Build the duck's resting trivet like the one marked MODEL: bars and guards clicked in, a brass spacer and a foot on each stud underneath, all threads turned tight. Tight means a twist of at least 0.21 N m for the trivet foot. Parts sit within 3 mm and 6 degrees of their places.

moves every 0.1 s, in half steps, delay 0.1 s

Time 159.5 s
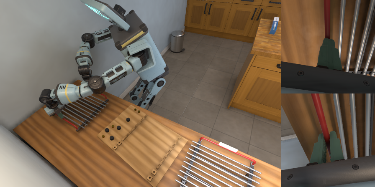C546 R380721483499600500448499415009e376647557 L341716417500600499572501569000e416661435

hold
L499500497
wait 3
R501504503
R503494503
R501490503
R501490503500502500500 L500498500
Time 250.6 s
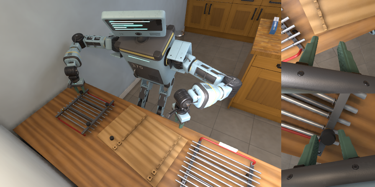C546 R358719481500600500400500494038e360644554 L536694379500600500469500595038e606654410

R504452491
R511432466500498500500
R517434434500494500500
R524464404502490501500
R530492387502490501500e493468379
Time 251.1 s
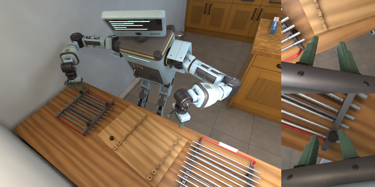C546 R362705467500600500401500489038e358639543 L537694379500600500469500595038e606654410

R532500384500490500500
R528500395498492499500
R523502423498494499500
R513500454
R505500481500498500500
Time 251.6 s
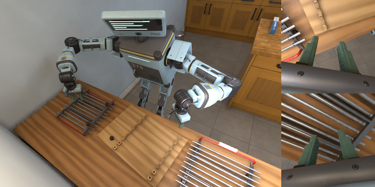C546 R368705443500600500401500483038e360635518 L536694379500600500469500595038e606654410

hold
hold
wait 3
R497500501
hold
hold
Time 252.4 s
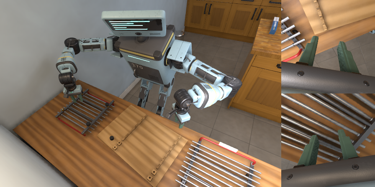C546 R368705443500600501402500483038e360635517 L536694379500600500469500595038e606654410

hold
B500501502
B501504512
B502510527
B503515542
B504520554
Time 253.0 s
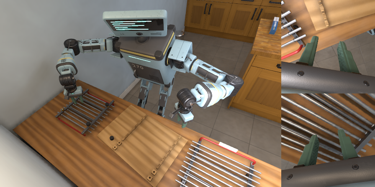C546 R372705437500600500402500479038e362636510 L543694379500600500466500594038e612654412

B504523563
B504525568
B505526569
B505525567
B504522560
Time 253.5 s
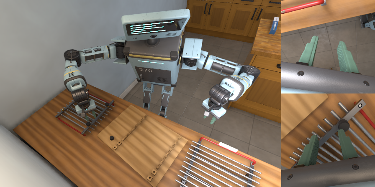C546 R405705400500600501410500456038e377635469 L584694384500600500445500583038e643654433

B503518550
B502513537
B501508523
hold
hold
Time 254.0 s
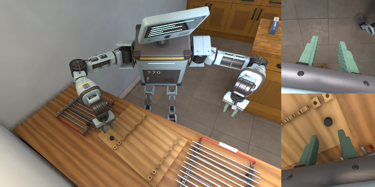C546 R434705379499600501419500441038e394635442 L613694395500600500431500572038e662654453

hold
hold
hold
R499520504500508500500
R495546509500518500500
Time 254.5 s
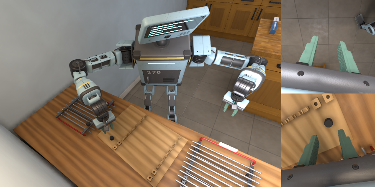C546 R433705379500600500418500442038e393636443 L612694395500600500431500573038e662654453

R492576514500530500500
R492594514500536500500
R496594511500524500500
R498582506e505528491
R499562502498502499500
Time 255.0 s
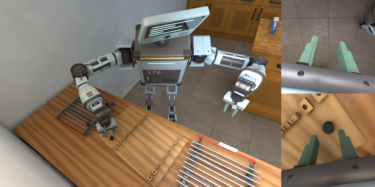C546 R431725383500600501407500462038e393644443 L612694395500600500431500573038e662654453

R500542500
R500522500
hold
hold
hold
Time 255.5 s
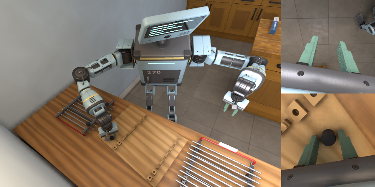C546 R431735383500600500407500463038e394648441 L612694395500600500431500573038e662654453

hold
R500498500500500500462
hold
hold
hold
R498496499
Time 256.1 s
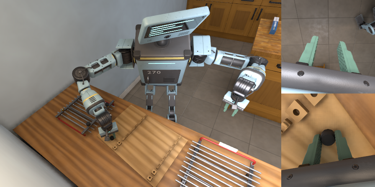C546 R431735383500600500407500463026e394648441 L612694395500600500431500573038e662654453

R498476499
R500448500
R500414500
R495390502
R470388516502506501500e476456540
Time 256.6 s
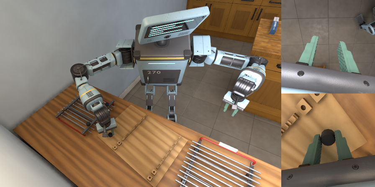C546 R431720382500600500407500463026e392643444 L612694395500600500431500573038e662654453

R440404533502514501500e466460560
R414442551502522501500
R395476560500528500500
R387498566500532500500
R388498564500534500500
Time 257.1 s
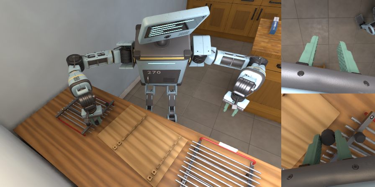C546 R410703394500600500402500481026e382637462 L612694395500600500431500573038e662654453

R388498564502536501500
R388500564502534501500
R388502564502532501500
R386502563501530503500
R388502564499528502500
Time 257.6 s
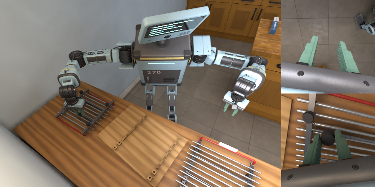C546 R376703414500600501401500515026e375646490 L612694395500600500431500572038e662654453

R388504564500528500500
R388504564500526500500
R388504564501524503500
R389504565501524503500e503512525
R396504559500522500500e503510514
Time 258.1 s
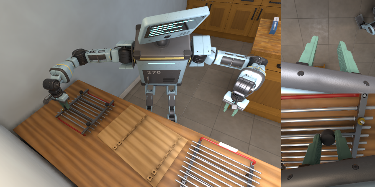C546 R345704432500600501408500539026e376649501 L612694395500600500431500572038e662654453

R418502546500518500500e502504505
R445500530499512502500e503500499
R473500513501506503500e503502499
hold
hold
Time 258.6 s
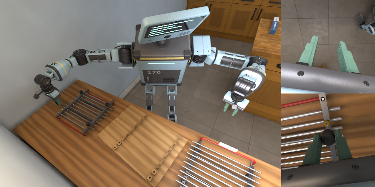C546 R332705439500600501412499548026e376650502 L612694395500600500431500572038e662654453

hold
R503522499
R504544500
R503552499498500499500
R501548498
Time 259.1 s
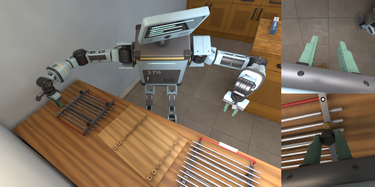C546 R333711439500600501412499548026e376650502 L612694395500600500431500573038e662654453

R500532500
R500520500
R500518500
R500520500
R502516501
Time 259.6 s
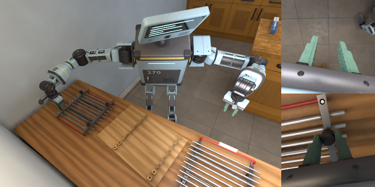C546 R333719439500600500412500548026e376651501 L612694395500600500431500573038e662654453

hold
hold
R500500500500500500500
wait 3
R500500500500500500512
R502502501
R502504501
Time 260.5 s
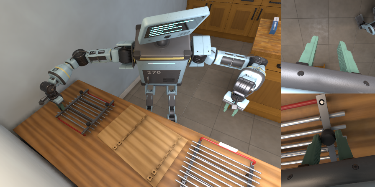C546 R333719439500600500412500548036e376651501 L612694395500600500431500572038e662654453

hold
R500492500501500498500 L492500499500494500500
R500470500 L474504496500482500500
R507448494500492500500 L448506491500464500500
R525432484500476500500 L420510486500442500500
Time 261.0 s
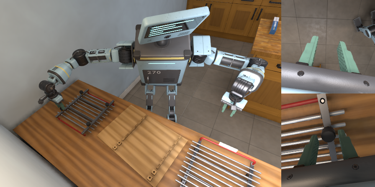C546 R333715439500600500412500548038e376650501 L608695394500600500424500565038e661655451

R549434472500456500500 L399512483500426500500
R572462457500434500500 L391514482501420498500
R588486448500420500500 L388514480500418500500e432516416
R597496443502414501500 L386514480500418500500e432490420
R597498443500410500500 L386512480500416500500e429478423
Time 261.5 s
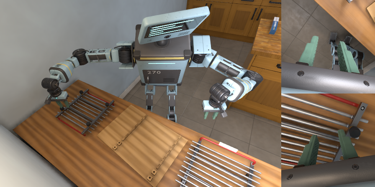C546 R354704427499600500401499485038e375649500 L577698389500600500400500493038e643662425

R592500450501410498500 L386514480500414500500e420490429
R584498453501412498500 L386514480500414500500e411504436
R580498454501410498500 L385514482499414502500e406502443
R580498454501410498500 L388514480499416502500e406492449
R583498452500412500500 L392512480500418500500e403496456
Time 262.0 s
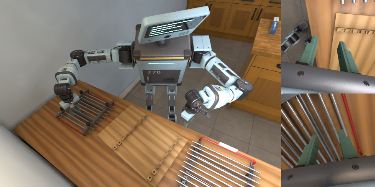C546 R377703413500600501447501415038e375646489 L545702383500600500436500423038e618661407

R585500451498412499500 L401510484500426500500e408504467
R588500450501410498500e507478436 L425508488499446502500
R591500447501410498500e513476432 L454504491499466502500
R596498445498410499500e518476425 L480502497500484500500
R601502444500410500500
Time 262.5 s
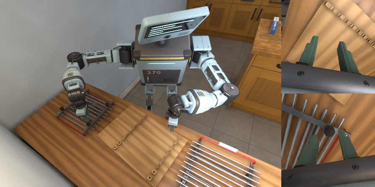C546 R402704399500600500529500404038e379640472 L528704380500600500475500403038e602661402

R602500441500412500500
R605500440500412500500 L503500499499500502500
R607502438500412500500
R610502437499414497500e557486408
R609502439499416497500
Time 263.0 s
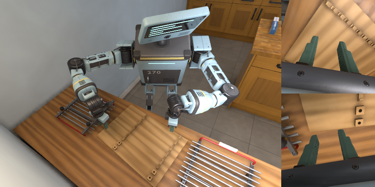C546 R428704385499600501587501451038e387637451 L528704380500600500475500403038e602661402

R605502440500418500500
R604504441500420500500
R594504446498428499500
R569502460498446499500
R542502475500464500500e536500473
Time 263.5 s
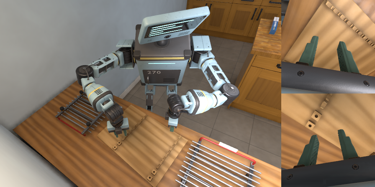C546 R455705369500600500598500521038e407637429 L528704380500600500475500403038e602661402

R517500489500482500500e518496488
R503498497e506496496
R500498500498500499500
hold
hold
